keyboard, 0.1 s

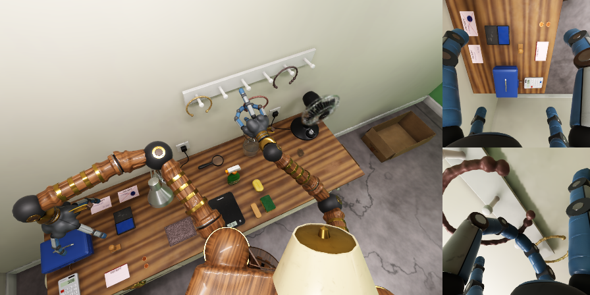R 102 891 721, -40 0 92, -90 18 -39, 1, tips 0 -9 162, 123 0 175, 0 12 164, -116 0 177. L -595 980 172, 0 100 0, 93 0 -36, 195, tips 0 110 179, 110 0 179, 0 -110 179, -110 0 179. Camera 2357, -1 88 48, 100 1 0

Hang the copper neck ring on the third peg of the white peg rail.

R> x1
